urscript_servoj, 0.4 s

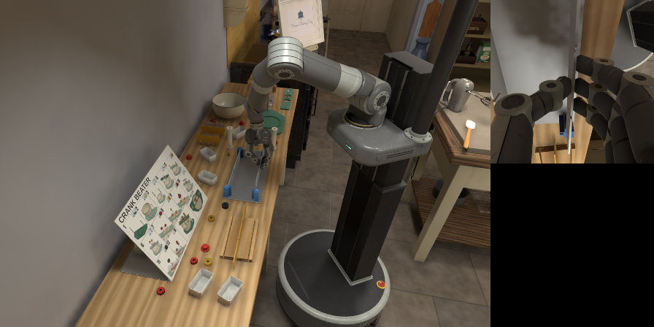R joints -8 60 -50 125 59 53 100, 365 -229 106, -10 8 -99, -86 49 12, 0, tips 0 -11 176, 30 10 177, 0 9 178, -30 10 177. Torso joints 930. Base. Camera 847 910 1036, -27 -75 -61, -94 33 1
servoj([-0.1434, 1.0425, -0.8729, 2.1782, 1.0232, 0.9286, 1.7515])
rq_move(255)
set_thumb([0.000, -0.011, 0.176])
set_index([0.030, 0.010, 0.177])
set_middle([0.000, 0.009, 0.178])
set_ring([-0.030, 0.010, 0.177])
set_torso([0.930])
set_base([0.000, 0.000, 0.0000])

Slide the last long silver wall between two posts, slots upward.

servoj([-0.1514, 1.0586, -0.8669, 2.1736, 1.0360, 0.9177, 1.7628])
set_thumb([0.000, 0.011, 0.164])
set_index([0.030, -0.001, 0.173])
set_middle([0.000, -0.004, 0.172])
set_ring([-0.030, -0.001, 0.173])
set_base([0.000, 0.000, -0.0001])
